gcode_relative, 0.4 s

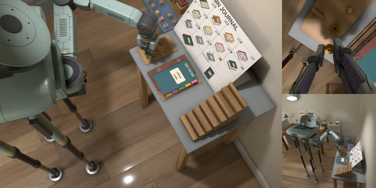R 577 159 856, 0 0 -100, 79 -61 0, 17. Base. Camera 425 -567 2198, 5 37 -93, 98 -22 -3

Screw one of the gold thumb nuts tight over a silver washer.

G91 G1 X23.4 Y-59.5 Z9.8 A-0.2 B0.0 C44.7 S0.3
